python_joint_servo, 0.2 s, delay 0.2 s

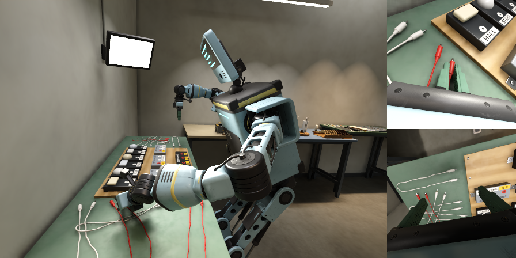R joints 51 104 -16 113 106 -94 18, 353 -507 219, 0 0 -100, 0 100 0, 110. L joints 94 57 -91 89 -63 27 -49, 599 250 3, 44 -63 -63, -82 -57 0, 11. Torso joints 417. Base. Camera 454 924 443, -15 -97 -21, -99 14 5
right.servo_j([0.889, 1.822, -0.280, 1.974, 1.848, -1.639, 0.322])
right.gripper.move(0.110)
left.servo_j([1.640, 1.001, -1.589, 1.548, -1.105, 0.477, -0.860])
left.gripper.move(0.011)
torso.move(0.417)
base.move(0.000, 0.000, 0.000)

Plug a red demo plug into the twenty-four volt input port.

right.servo_j([0.894, 1.825, -0.286, 1.975, 1.850, -1.637, 0.320])
left.servo_j([1.718, 1.026, -1.623, 1.605, -1.174, 0.494, -0.742])
left.gripper.move(0.000)
